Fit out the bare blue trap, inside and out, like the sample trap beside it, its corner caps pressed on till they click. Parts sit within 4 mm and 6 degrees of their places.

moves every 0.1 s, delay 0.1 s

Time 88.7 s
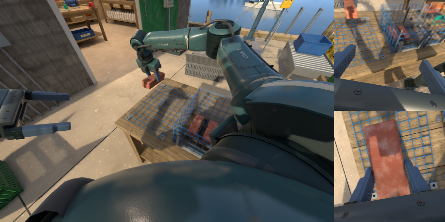C548 R482586393517595527585500447050e539523348 L433552303577543547551501414110e388574219 E462548

B465488500
B460486499
B455484499
B450482500
B446481500
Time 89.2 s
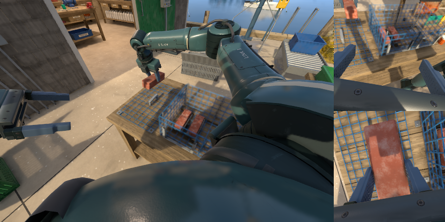C548 R482586393517595527585500447050e538523349 L433552303577543547551501414110e387574220 E462548

L501499499 B443480499
B440478499
B437477500
B435477500
B433477500
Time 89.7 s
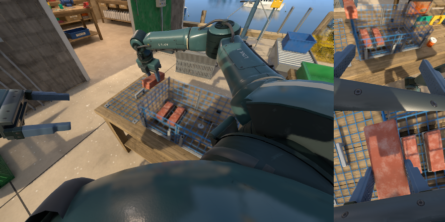C548 R482586393517595527585500447050e537523349 L433552303577543547551501414110e386574220 E462548

B433476499
B433476499
B434477499
B435477500
B437477500
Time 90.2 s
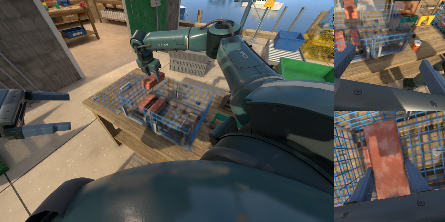C548 R482586393517595527585500447050e537523349 L433552304577543547551502414110e386574220 E462548

B439478500
B442480499
B446481499
B450482500
B454484500
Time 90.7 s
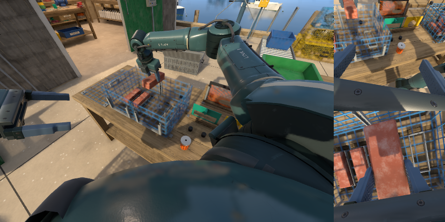C548 R482585393517595527585500448050e538523349 L433551304577543547551502414110e387574220 E462548

B459486500
B465487500
R499498500 B471489500
B477492499
B483494499
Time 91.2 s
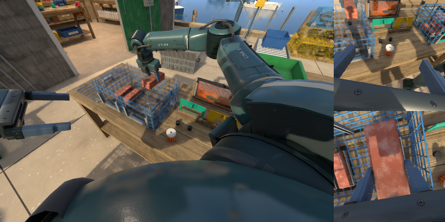C548 R482586393517595527585500447050e539523348 L433551304577543547551502414110e388574219 E462548

B489496500
hold
hold
hold
hold
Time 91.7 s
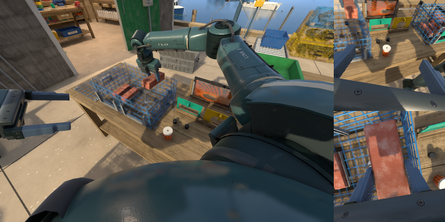C548 R482586393517595527585500448050e541523347 L433552304577543547551502414110e389574218 E462548

hold
hold
hold
R499509500
R499522500
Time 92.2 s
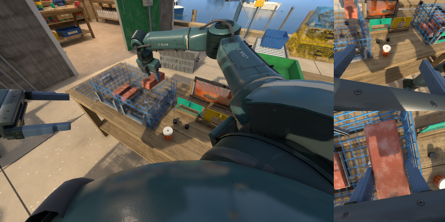C548 R482586393517595527585500447050e540523347 L433552304577543547551502414110e389574218 E462548

R499538500
R499549500
R498557500
R498558501500499500500
R499553500
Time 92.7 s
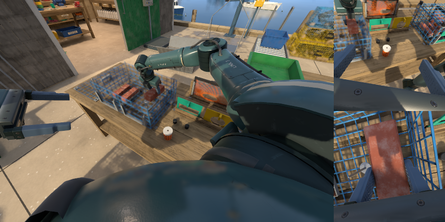C548 R481612394517595527585500448050e537534348 L433552304577543547551502414110e389574218 E462548

R499545500
R499533500
R500521499
R500509499
hold
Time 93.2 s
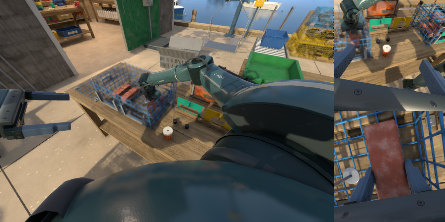C548 R481632393517595527585499448050e531546346 L433552304577543547551502414110e389574218 E462548

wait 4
R499497500
hold
hold
R500497500
hold
R500498499
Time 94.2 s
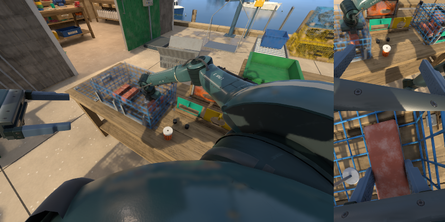C548 R481632394517595527586500448050e530547346 L433552304577543547551502414110e389574218 E462548

R500504499
R500510500
R501511502
R502510503501500499500
R501508501503500499500
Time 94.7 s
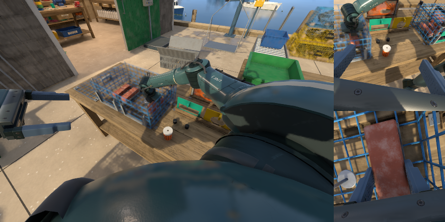C548 R481637394517595527585499448050e529549345 L433552304577543547551502414110e389574218 E462548

R499506499504500498500
R499505498505500496500
R499504498506500496500
R499502498504500498500
hold
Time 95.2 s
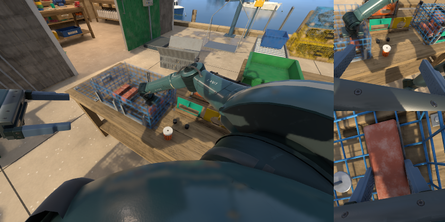C548 R481641394522591536585500448050e525552344 L433552304577543547551502414110e389574219 E462548

hold
R500501500500500500518
hold
hold
hold
hold
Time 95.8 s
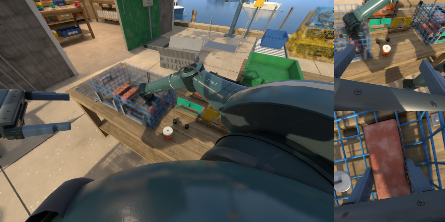C548 R481641394522591536586500448059e525552343 L433552304577543547551502414110e389574219 E462548

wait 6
R501501500
hold
R500500500
hold
R500498500
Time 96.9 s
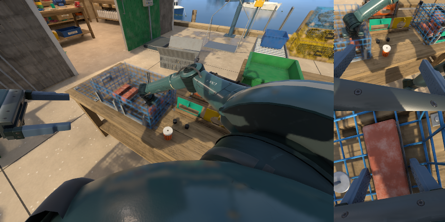C548 R481641394522591536586500448068e525552343 L433551304577543547551502414110e389574219 E462548

R500489500e503489503
R500476500
R500461500
R500449499500500500468
R500442500
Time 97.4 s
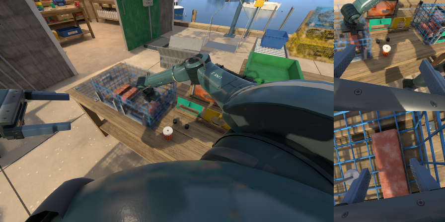C548 R481628394522591536586500448068e528545346 L433551304577543547551502414110e389574219 E462548

R500440500
R504443498499500500500
R511449495
R521458490499500500500e529477500
R532468486499500501500e541479497
